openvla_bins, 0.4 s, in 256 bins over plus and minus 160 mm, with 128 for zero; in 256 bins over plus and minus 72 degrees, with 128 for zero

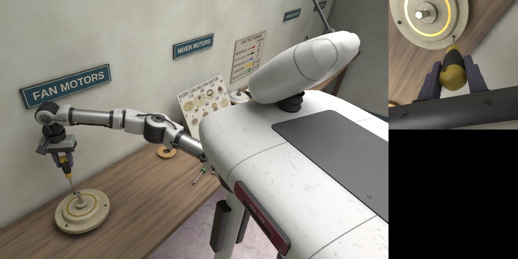R -494 130 992, -3 82 57, -99 5 -12, 33. Base. Camera 919, 5 -82 -57

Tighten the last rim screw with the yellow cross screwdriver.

144 105 128 126 136 133 55 128 128 128
